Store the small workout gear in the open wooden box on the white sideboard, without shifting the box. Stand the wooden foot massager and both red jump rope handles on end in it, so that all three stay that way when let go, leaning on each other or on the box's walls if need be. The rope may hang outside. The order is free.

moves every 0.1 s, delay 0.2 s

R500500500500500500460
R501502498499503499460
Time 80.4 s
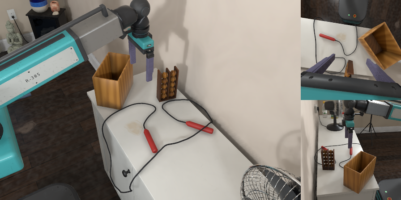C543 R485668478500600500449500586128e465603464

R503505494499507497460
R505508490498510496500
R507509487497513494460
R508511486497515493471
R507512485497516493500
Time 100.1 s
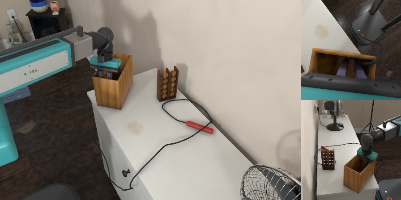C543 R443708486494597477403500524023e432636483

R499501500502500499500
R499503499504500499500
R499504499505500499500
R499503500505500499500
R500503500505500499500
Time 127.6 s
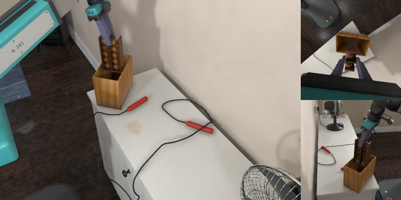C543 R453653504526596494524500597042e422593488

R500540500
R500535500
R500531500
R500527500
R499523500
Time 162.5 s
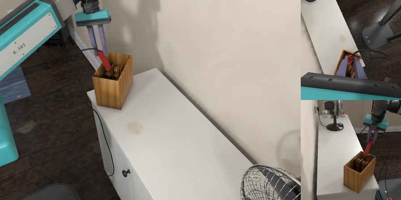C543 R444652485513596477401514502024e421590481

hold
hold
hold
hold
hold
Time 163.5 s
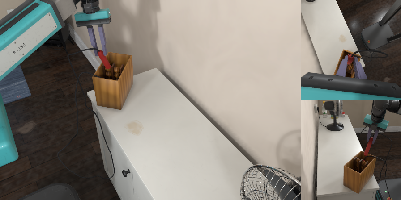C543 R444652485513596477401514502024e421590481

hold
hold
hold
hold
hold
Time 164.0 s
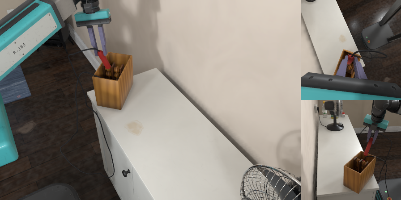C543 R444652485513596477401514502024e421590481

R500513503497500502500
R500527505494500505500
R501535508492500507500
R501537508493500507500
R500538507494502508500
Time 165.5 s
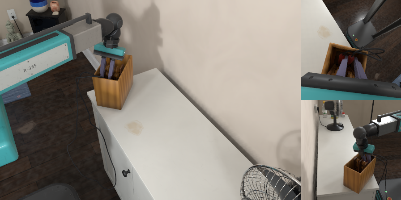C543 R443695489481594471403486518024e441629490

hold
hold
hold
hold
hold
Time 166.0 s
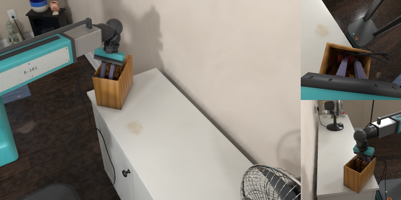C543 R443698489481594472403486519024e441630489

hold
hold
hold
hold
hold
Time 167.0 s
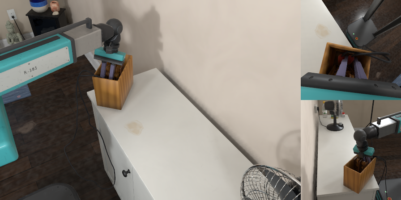C543 R443698489481594472403486519024e441630489

hold
hold
hold
hold
hold
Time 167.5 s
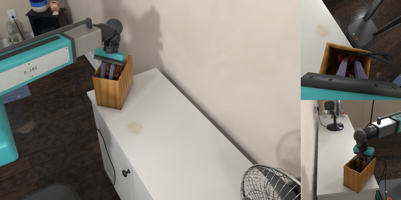C543 R443698489481594473403486519024e441630489

hold
hold
hold
hold
hold
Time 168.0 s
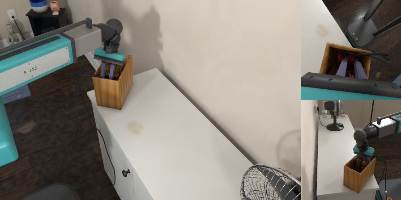C543 R443698489481594473403486519024e441630489

hold
hold
hold
hold
hold
hold
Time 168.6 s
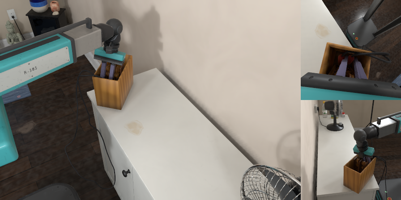C543 R443698489481594473403486519024e441630489

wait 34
R500500500
hold
hold
hold
R500500500
hold
hold
hold
R500500500500500500510
R500500500500500500506
hold
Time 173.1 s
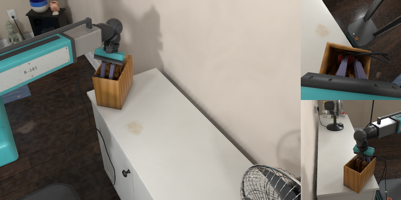C543 R443698489481594472403486519024e440630489

hold
hold
hold
hold
hold
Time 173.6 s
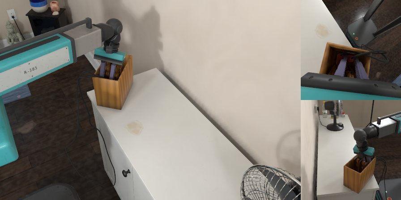C543 R443698489481594473403486519030e440630489

hold
hold
hold
hold
hold
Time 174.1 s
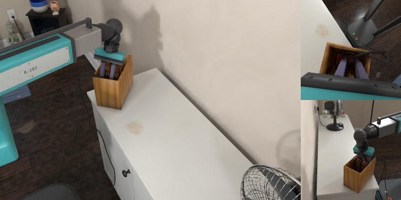C543 R443698489481594473403486519030e440630489

hold
hold
hold
hold
hold
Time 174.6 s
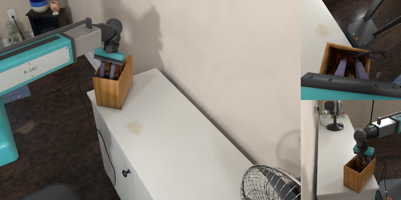C543 R443698489481594473403486519030e440630489

hold
R502492502501500499500
R504482505502500499500
R506471508502500499500
R508465508503500498500
R511459504504500497500
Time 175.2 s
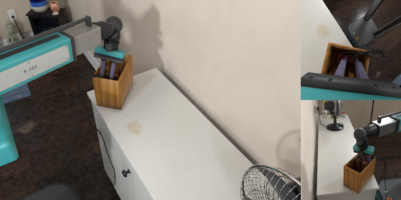C543 R444693490482595474403487519030e441624489

R513457498505500496500
R514459493505500496500
R513463489505500497500
R512468489505500497500
R511473490504500497500
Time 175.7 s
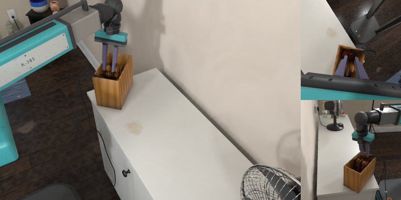C543 R450672490488598482402491518030e443604483

R510477492503501497500
R508481494503500498500
R504489496
hold
hold
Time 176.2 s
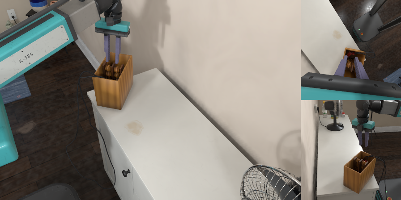C543 R455659486492599489402494518030e443594475

hold
R504492494500500499540
R507483489501500499540
R509477486502500498540
R509477486503500498540
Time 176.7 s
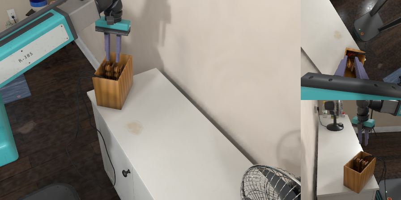C543 R456657484493599489402495518030e444592473

R509479486502500499528
R508481487502500499500
R507483490
R506487491501500499500
R504492495
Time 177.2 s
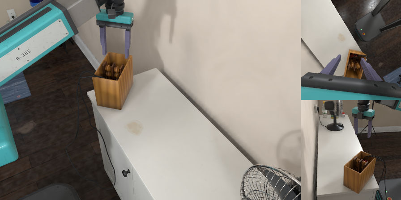C543 R461646477496600494402497518080e446582465

hold
hold
hold
hold
hold
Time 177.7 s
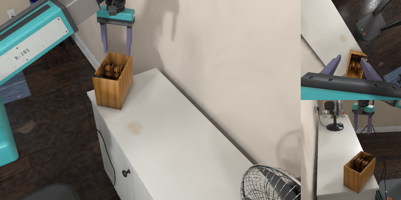C543 R462643475496600495402497517080e447581463

hold
hold
hold
hold
hold
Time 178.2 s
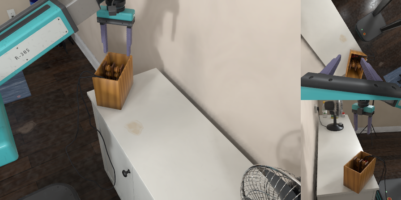C543 R462643475496600495402497517080e447581464

done
